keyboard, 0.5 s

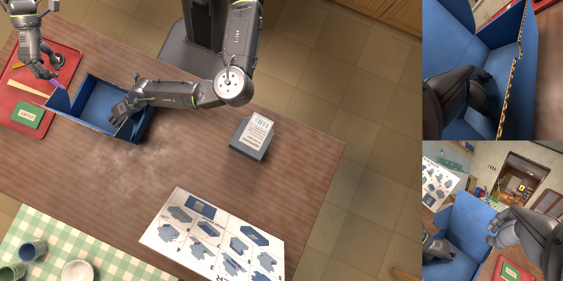R -414 747 285, 24 91 -33, -24 -28 -93, 10, tips 13 30 103, 19 51 104, 5 54 104, -8 34 55, -18 33 49. L -304 1035 233, -3 100 -2, 93 3 36, 81, tips 14 11 102, 18 -88 104, 3 -90 105, -10 -90 102, -24 -87 86. Base. Camera 1047, 1 99 13, 100 -1 0

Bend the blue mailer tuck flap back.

R> a19 r16 s86 i7 e5 l5 z7 thumb 1 0 0 index -1 1 0 middle 0 -2 0 ring 0 -1 0 L> x9 thumb -2 0 0
